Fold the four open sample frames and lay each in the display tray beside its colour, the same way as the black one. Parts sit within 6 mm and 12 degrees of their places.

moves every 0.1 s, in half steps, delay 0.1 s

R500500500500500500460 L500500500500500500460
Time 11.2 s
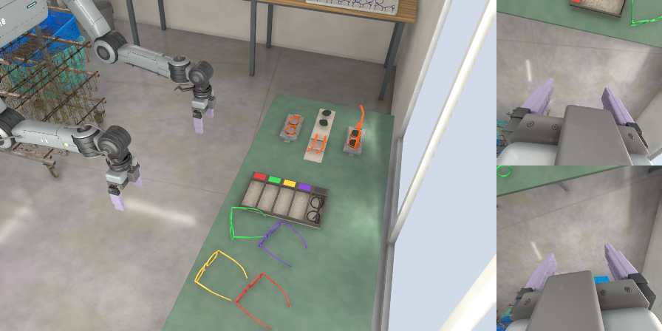C544 R412737464500600500470500405094e326692490 L462744563500600500469500405094e378684598

R501498493498504499460 L500500497501502496460
R499496482498512496460 L502498494500502487460
R497490459495526491500 L506494487498506473500
R498484435490540487460 L509488476497512459460
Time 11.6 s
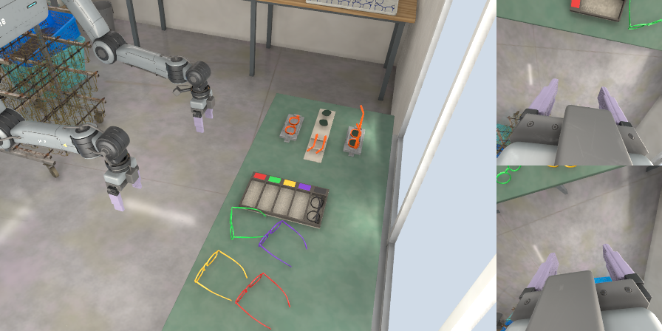C544 R412736461502600499463500407080e325692489 L462744562507600500468502405071e376685599

R497478411488554483460 L504480465492516448460
R498472396487564477472 L503470457487522442460
R496468389487568477500 L496460453481526444464
R495466387489568479500 L490450451471530449500
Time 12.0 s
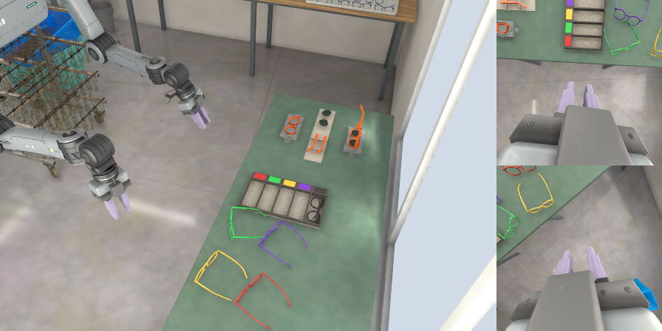C544 R411731441513598486427500431030e321692482 L463738554545589489457511410014e366691610

R496460385492570478500 L484442449465532457500
R494460385493572479500 L481438450464532464500
R494456385495572483500 L481432450462532470500
R494450385498572486500 L477430449460532476500e472504506
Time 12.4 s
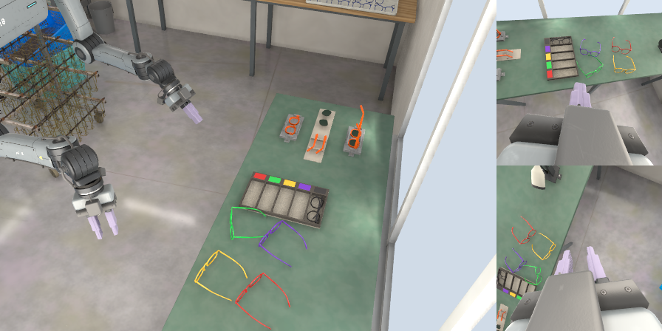C544 R410723416517595472403511479030e322689472 L459725543562565456439505421000e351695616

R494446385503572487500 L473424443461534482500
R492444384504572488500 L471416436462538487500
R493442383506570487500 L473408428464538497500
R493440383506568482500 L475406419469538506500
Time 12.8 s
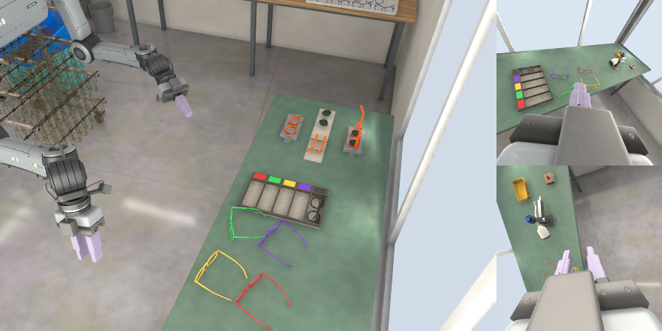C544 R408710390509594467408521534030e331680458 L453707530553540425420492440000e349695617

R492442384509568476500 L479410417476538514500
R491444386510564472500 L484420424484534520500
R491454401508554473500 L490438439492526519500
R494464421505542478500 L495458455498516516500
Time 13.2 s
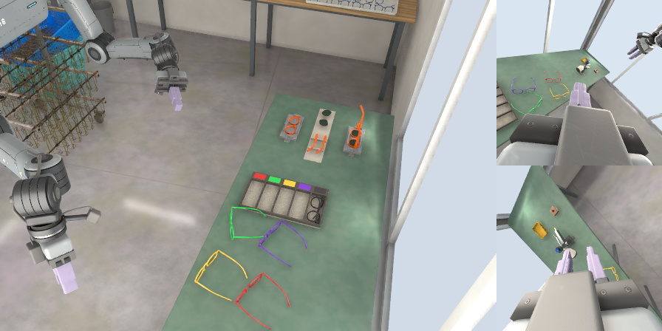C544 R406698364510595470442531575030e344664447 L448688513527530409410474465000e365691611

R496478451504528485500 L497478475500508510500
R499490476502514491500 L499492492
R499496492
R500500497
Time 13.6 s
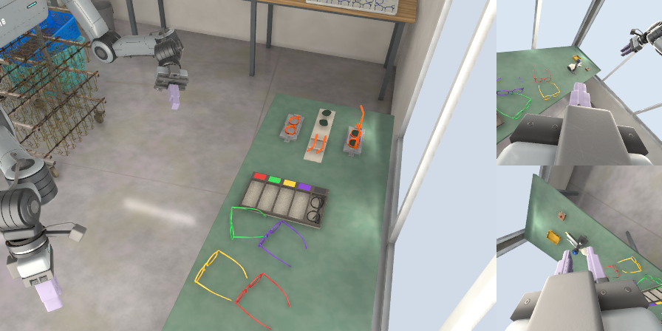C544 R406694355514594470460533585030e349654443 L447684508520531407410469470000e373688606

hold
R500500500500500500500
hold
B502502505
B505506517
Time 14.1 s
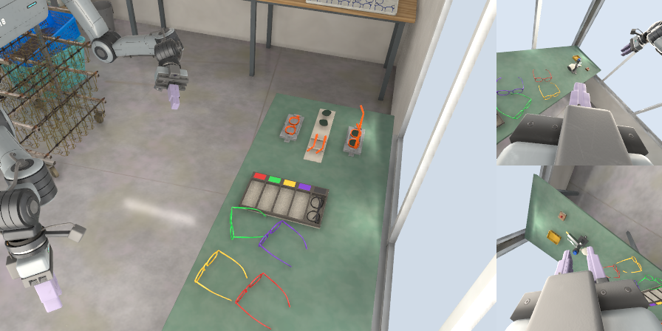C544 R405693354514594470460533585030e349653442 L448684508520531407410469470000e373688607

B510512533
B515518547
B518523558
B520526565
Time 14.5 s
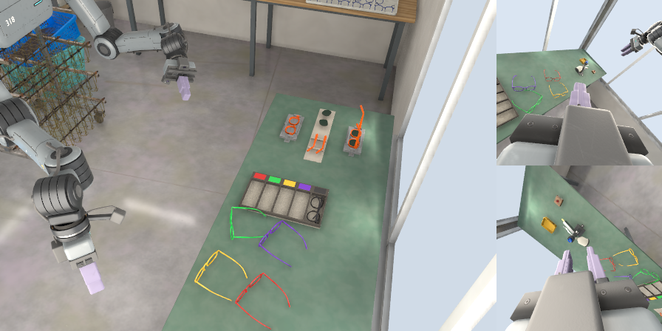C544 R429693367517594471452533581030e365653450 L457684524529531410413469461000e373688616

B520527568
B519526566
B518523559
B515519548
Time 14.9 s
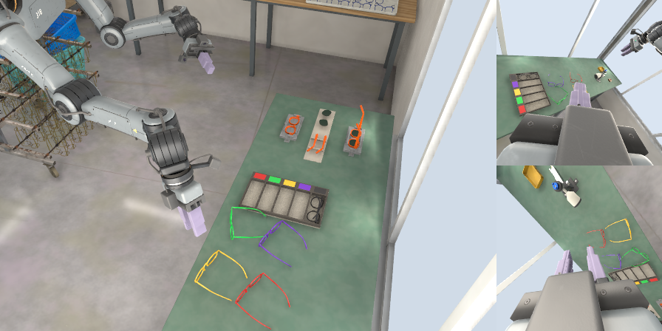C544 R477693405522594475437533570030e398653473 L473684565547531417423469445000e372688636

B511513535
B506507520
hold
hold
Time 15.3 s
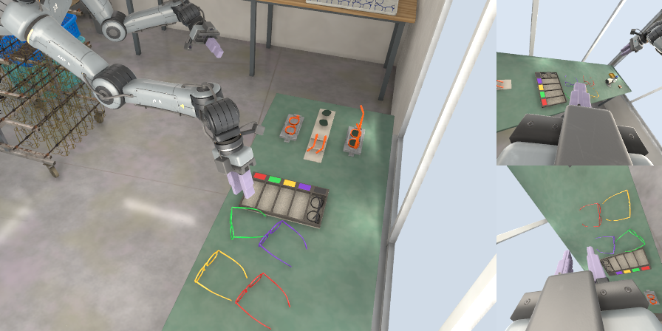C544 R501694430525594478429533562030e414653488 L478684588556531423430469436000e370688648

hold
hold
hold
hold
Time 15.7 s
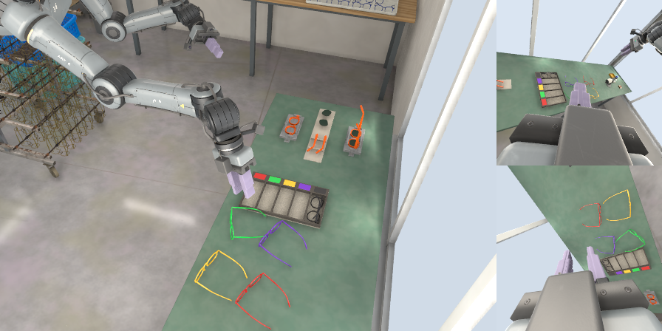C544 R500694429525594478429533562030e414653488 L477684587556531423429469436000e370688647

hold
R500502500 L500502500
R500508500e500508500 L500508500e500508500
R500516500e500516500 L500516500e500516500
R500522500e500524500 L500522500e500524500
R500526500e500528500 L500526500e500528500
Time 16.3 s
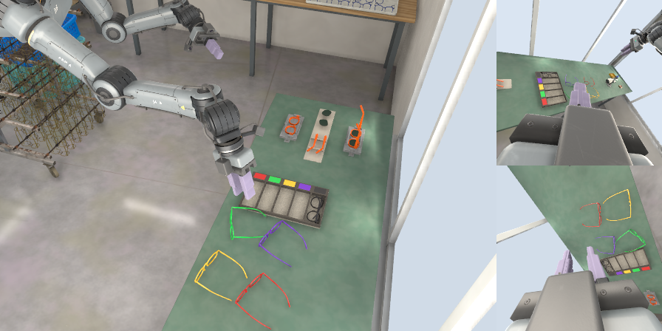C544 R500696429525594478429533562030e414655488 L477686587556531423430469436000e369690647

R500532500e500534500 L500532500e500534500
R500540500e500538500 L500540500e500538500
R500546500e499542502 L500546500e497540500
R500550500e500542503 L500548500e497540500
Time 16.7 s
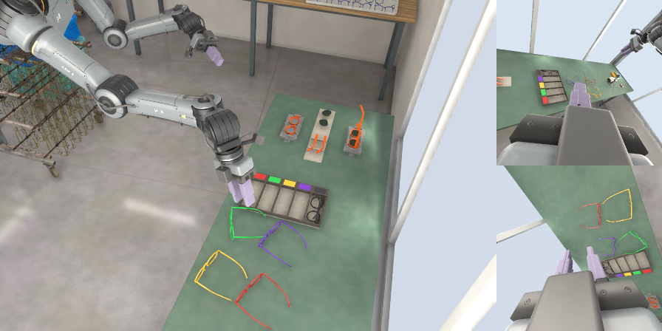C544 R500703429525594478429533562030e414663488 L477694587556531423430469436000e369697647

R500546500e500540503 L500546500e497542500
R500542500e500540500 L500542500e500542500
R500538500e500542500 L500540500e500540500
R500538500e500540500 L500538500e500540500
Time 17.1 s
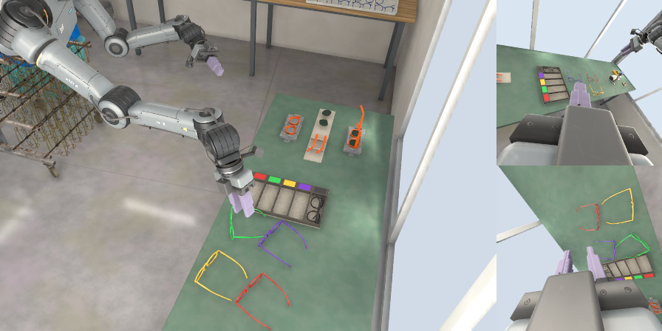C544 R500713430525594478429533562030e414672488 L477704587556531423430469436000e369706647

R500538500e500540500 L500538500e500540500
R500540500e500540500 L500540500e500540500
R498538499e500540500 L500538500e500540500
R500540500e500540500 L500540500e500540500
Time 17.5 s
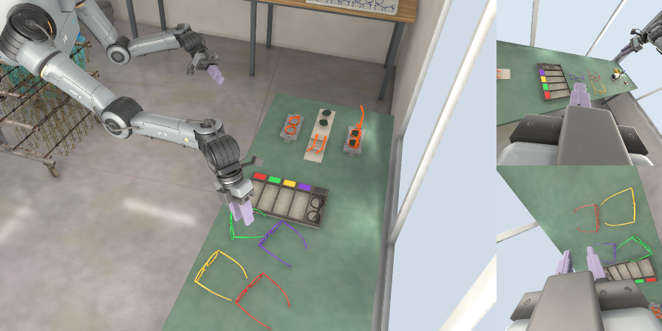C544 R500722430525594478429533562030e414681488 L477713587556531423430469436000e369715647

R500542500e500540500 L500542500e500540500
R500542500e500540500 L500540500e500540500
R500538500e500540500 L500538500e500540500
R500536500e500540500 L500536500e500540500
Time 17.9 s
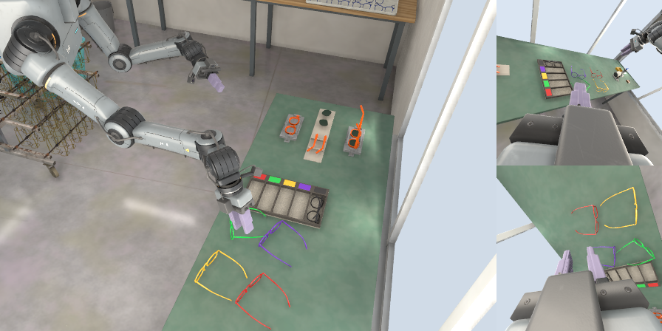C544 R500731430525594478429533562030e414690488 L477722587556531423430469436000e369724647

R500540500e500540500 L500540500e500540500
R500542500e500540500 L500542500e500540500
R500540500e500540500 L500540500e500540500
R500538500e500540500 L500538500e500540500
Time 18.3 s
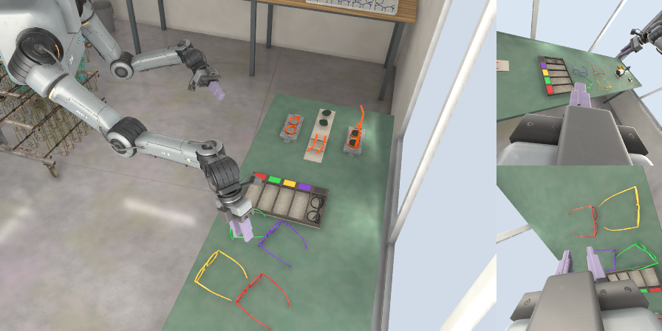C544 R500740430525594478429533562030e414699488 L477731587556531423430469436000e369733647

R500538500e500540500 L500538500e500540500
R500542500e500540500 L500542500e500540500
R500542500e500540500 L500542500e500540500
R500540500e500540500 L500540500e500540500
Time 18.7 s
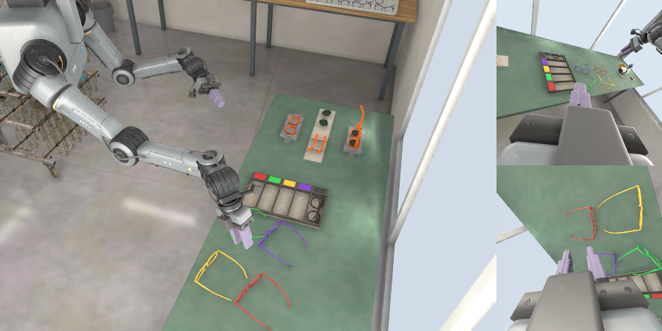C544 R500749429525594478429533562030e414708488 L478740587556531423430469436000e369742647

R500538500e500540500 L500538500e500540500
R500540500e500540500 L500540500e500540500
R500540500e500540500 L500538500e500540500
R500540500e500540500 L500540500e500540500
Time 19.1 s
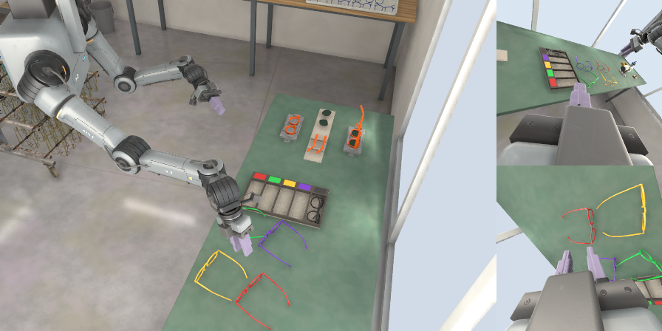C544 R500758429525594478429534562030e414717488 L477749587556531423430469436000e369751647

R500538500e500540500 L500538500e500540500
R500538500e500540500 L500540500e500540500
R500540500e500540500 L500540500e500540500
R500540500e500540500 L500540500e500540500
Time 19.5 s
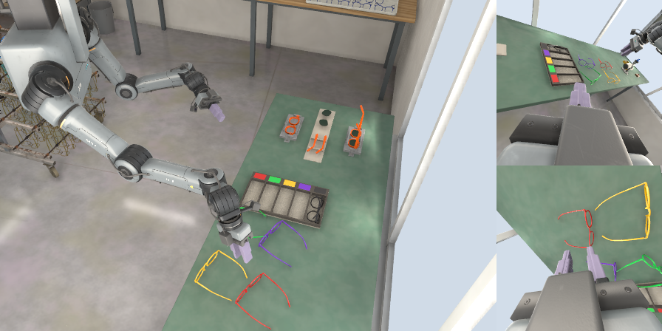C544 R500767430525594478429533562030e414726488 L477758587556531423430469436000e369760647

R500540500e500540500 L500540500e500540500
R500538500e500540500 L500538500e500540500
R500538500e500540500 L500538500e500540500
R500540500e500540500 L500540500e500540500
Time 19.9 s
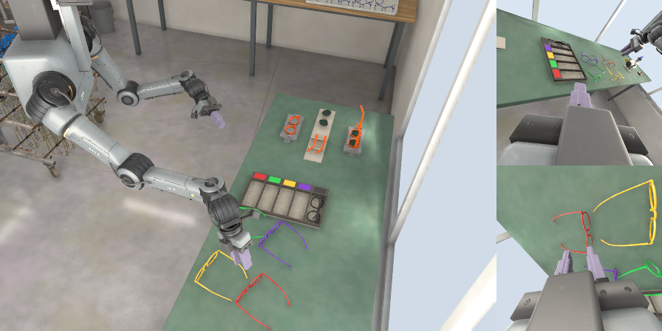C544 R500776430525594478429533562030e414735488 L477767587556531423430469436000e369769647

R500542500e500540500 L500542500e500540500
R500542500e500540500 L500542500e500540500
R500540500e500540500 L500540500e500540500
R500536500e500540500 L500536500e500540500
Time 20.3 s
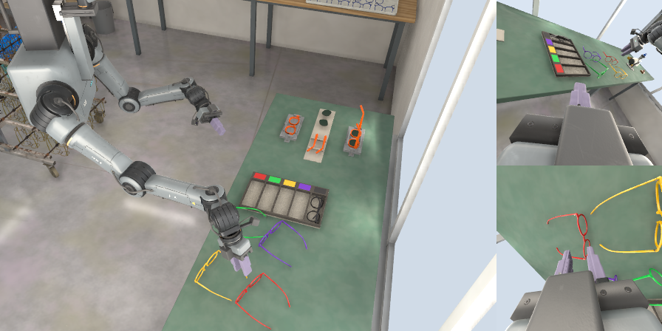C544 R500785429525594478429533562030e414743488 L477776587556531423430469436000e369778647

R500530500e500538497 L500530500e503540500
R500524500e500534497 L500524500e504534501
R500518500e501524498 L500518500e502524501
R500512500e500512500 L500512500e500512500
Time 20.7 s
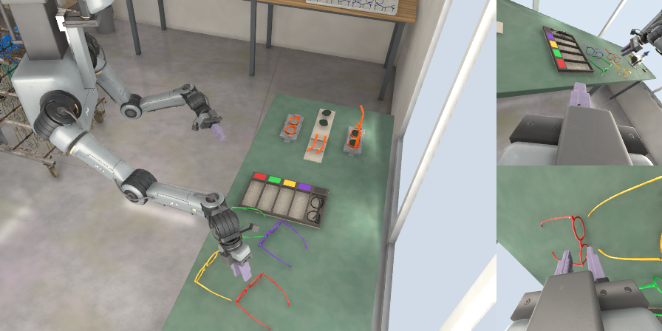C544 R500792430525594478429533562030e414752488 L477783587556531423430469436000e369786647

Re500504500
R501504498 L500504500
hold
hold
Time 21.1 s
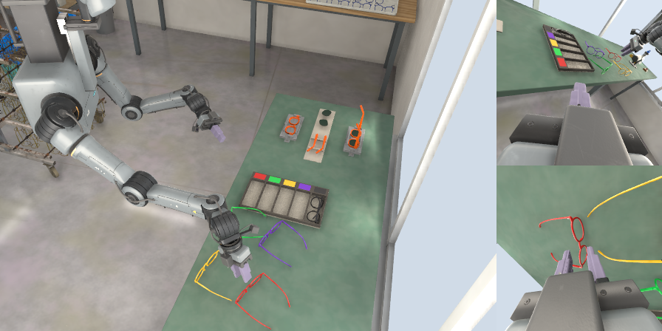C544 R500793429525594478429534562030e414753488 L477784587556531423430469436000e370788647

R503506505
R508512509
R509522505
R511532496
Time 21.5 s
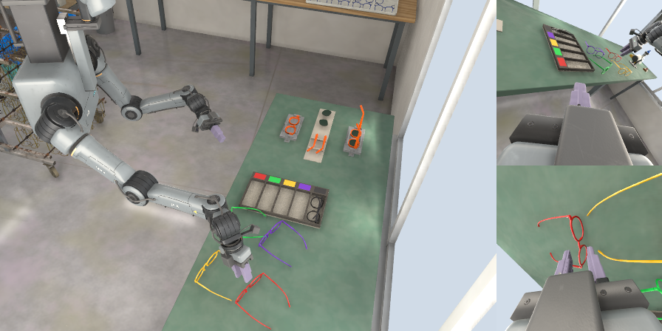C544 R501795430525594478429533562030e414753488 L477784587556531423430469436000e369788647

R509538492
R510540490
R509534492
R507524495
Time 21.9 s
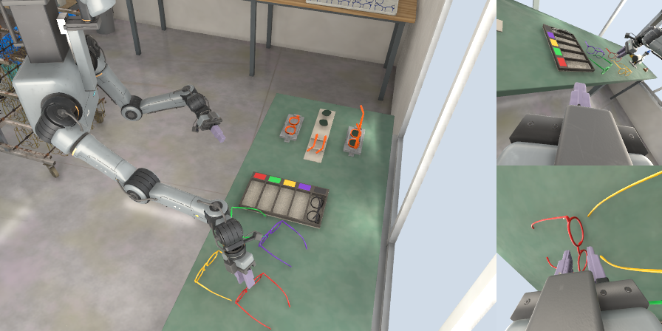C544 R503803429525594478429533562030e416750489 L477784587556531423430469436000e369788647

R505516497
R504508498
R501502498
hold
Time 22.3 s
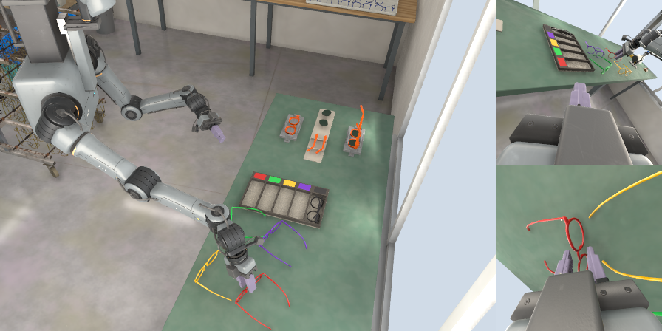C544 R505806428525594478429533562030e417748488 L477784587556531423430469436000e369788647

R500502500500500500470
hold
hold
hold
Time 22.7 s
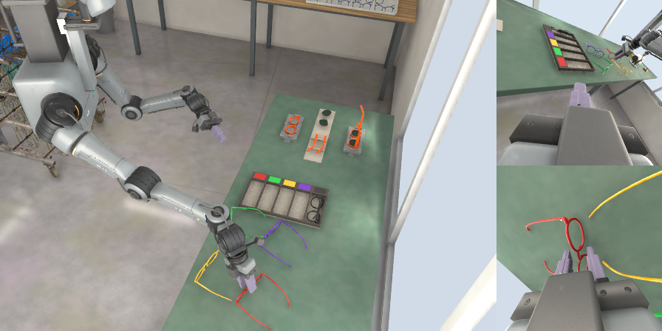C544 R505807428525594478429533562030e417748488 L477784587556531423430469436000e369788647

hold
hold
hold
hold
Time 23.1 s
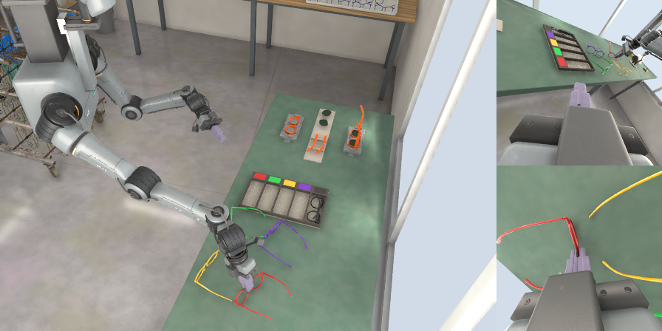C544 R505807428525594478429533562004e417748488 L477784587556531423430469436000e369788647

hold
hold
R497494500498500499500
R495488503495500496500
R491482508490498490500
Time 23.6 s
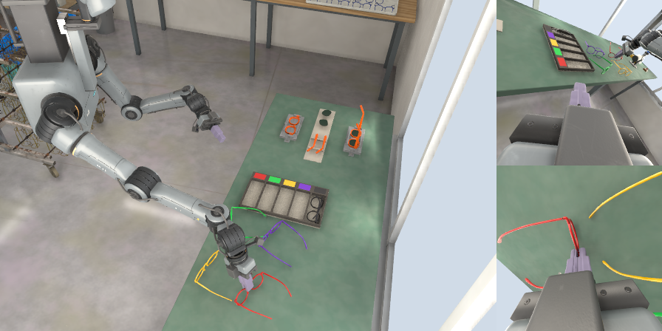C544 R504806428526594478429534562004e417749488 L477784587556531423430469436000e369788647

R489474514485498483500
R493468528477494477500
R503464541471486472500
R519462563465474473500
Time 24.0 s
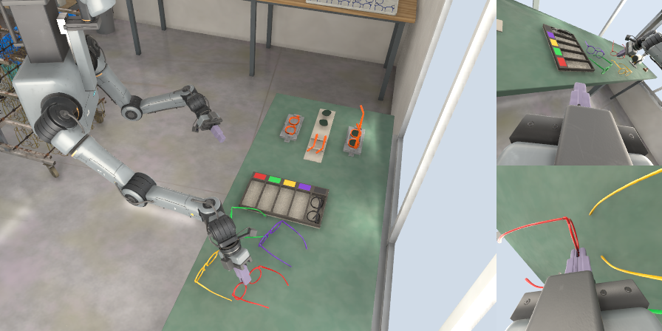C544 R503800431538587468433549555004e409764496 L477784587556531423430469436000e369788647

R531462583460462473500
R536466603457452474500e438562566
R535468614456448475500e433556559
R529470625456446475500e431548552
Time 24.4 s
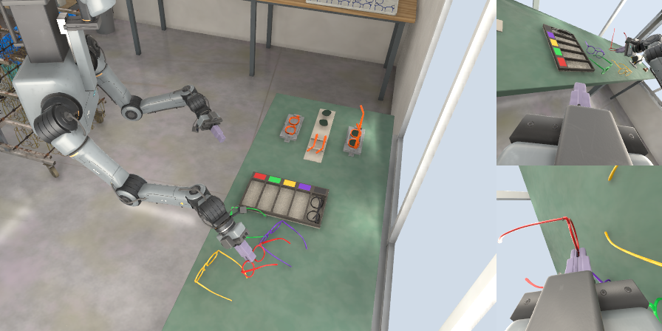C544 R508792449563566460435574519004e397779510 L477784587556531423430469436000e369788647

R523468633456442475500
R516468638456440478500
R509470640456440481500
R504472643456440481500e451522494
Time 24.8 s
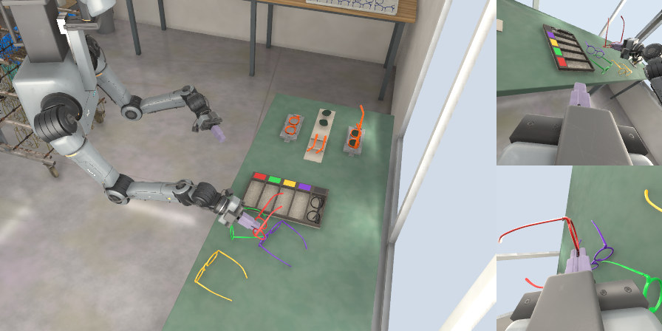C544 R513785477587542474452581468004e383788519 L477784587556531423430469436000e369788647

R500474645458438482500e462516480
R499478647460436483500e481506472
R499482647460436486500
R497486646462436490500
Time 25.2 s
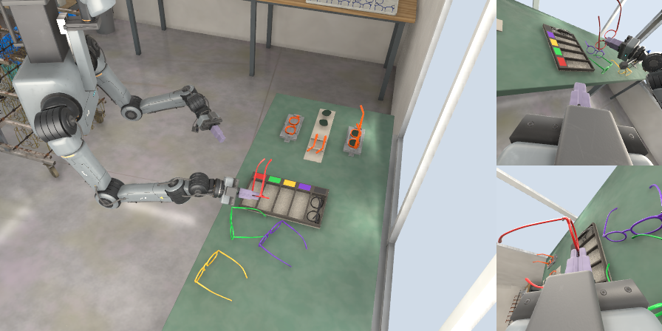C544 R513779509597526506486568428004e374791516 L477784587556531423430469436000e369788647

R495490642463434491500
R495492639463434491500
R494496627468438492500
R496498602474450495500
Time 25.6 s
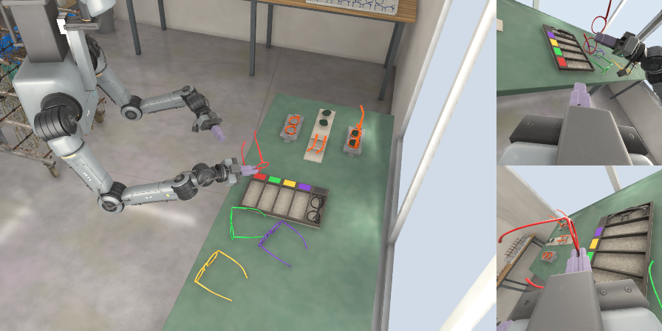C544 R512776540586525543529544415004e381788508 L477784587556531423430469436000e369788647

R497500574481462498500
R498502542488476499500
R498502516494490501500
hold
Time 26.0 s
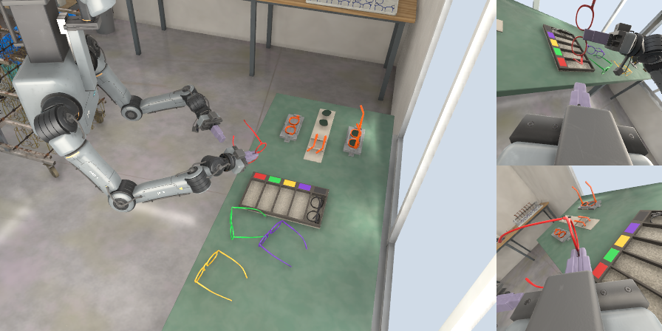C544 R511776557572531562554531422004e391782505 L477784587556531423430469436000e369788647

hold
R503500500
hold
B500500499
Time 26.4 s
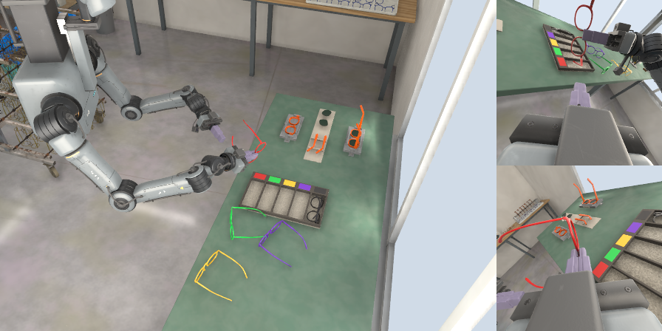C544 R511776557571532563555531422004e392782505 L477784587556531423430469436000e369788647

B500500492
B500500479
B500500465
B500500453
